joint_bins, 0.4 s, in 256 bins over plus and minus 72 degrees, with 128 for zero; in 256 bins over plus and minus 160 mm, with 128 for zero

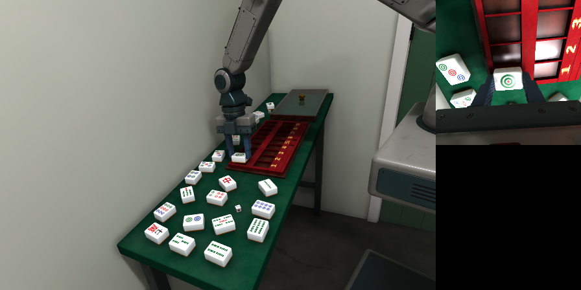R joints -28 48 -11 101 24 38 73, 530 192 41, -10 8 -99, -95 -29 8, 45. Torso joints 540. Camera 52 693 421, 68 -59 -44, -70 -70 -14

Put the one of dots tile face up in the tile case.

118 128 122 134 125 116 135 86 128
